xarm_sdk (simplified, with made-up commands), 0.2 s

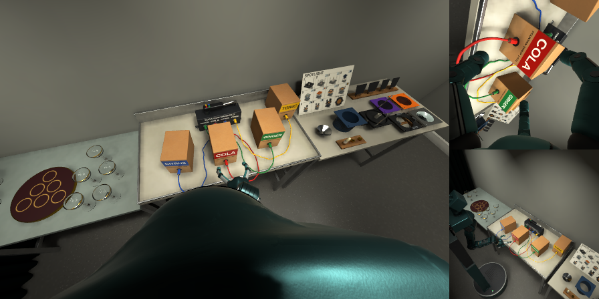R 358 -107 1031, 83 1 -56, 56 1 83, 120, tips 0 -68 153, 59 34 153, -59 34 153. Base. Camera 96 -14 1709, 50 -11 -86, -20 -98 0
arm.set_servo_cartesian([357.8, -106.9, 1031.3, 124.1, 0.1, 90.8])
arm.set_gripper_position(688)
arm.move_thumb(0.0, -67.6, 153.1)
arm.move_index(59.1, 34.1, 152.9)
arm.move_middle(-59.2, 34.2, 153.1)
base.move(0.0, 0.0, 0.0)

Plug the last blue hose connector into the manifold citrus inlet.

arm.set_gripper_position(838)
arm.move_thumb(0.0, -83.1, 153.0)
arm.move_index(70.5, 40.6, 152.9)
arm.move_middle(-70.6, 41.1, 152.6)
